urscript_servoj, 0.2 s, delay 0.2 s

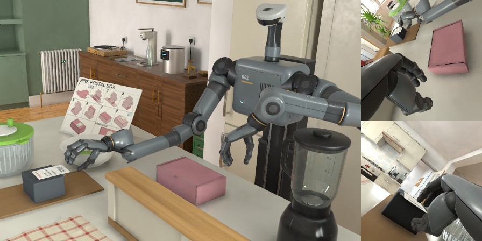R joints 37 1 19 49 -58 2 52, 824 -278 1004, 75 -4 -66, 66 -4 75, 35, tips 16 21 123, 26 72 125, 6 73 124, -15 73 121. L joints 31 81 -22 124 96 -68 -11, 508 230 1115, -4 7 -100, -54 84 8, 35, tips 17 -21 124, 26 -73 125, 6 -73 125, -15 -73 121. Torso joints 743. Base. Camera 1497 1009 1644, -65 -70 -31, -74 67 4
servoj([0.6423, 0.0235, 0.3244, 0.8614, -1.0167, 0.0364, 0.9057]) # right
rq_move(163) # right
set_thumb([0.016, 0.021, 0.123]) # right
set_index([0.026, 0.072, 0.125]) # right
set_middle([0.006, 0.073, 0.124]) # right
set_ring([-0.015, 0.073, 0.121]) # right
servoj([0.5491, 1.4135, -0.3849, 2.1603, 1.6690, -1.1827, -0.1945]) # left
rq_move(162) # left
set_thumb([0.017, -0.021, 0.124]) # left
set_index([0.026, -0.073, 0.125]) # left
set_middle([0.006, -0.073, 0.125]) # left
set_ring([-0.015, -0.073, 0.121]) # left
set_torso([0.743])
set_base([0.000, 0.000, 0.0000])

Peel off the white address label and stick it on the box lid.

servoj([0.8482, -0.0282, 0.6389, 0.6331, -0.9851, 0.1370, 0.5960]) # right
rq_move(162) # right
set_middle([0.006, 0.072, 0.125]) # right
servoj([0.5489, 1.4136, -0.3850, 2.1612, 1.6686, -1.1824, -0.1937]) # left
rq_move(161) # left
set_base([0.000, 0.000, 0.0003])
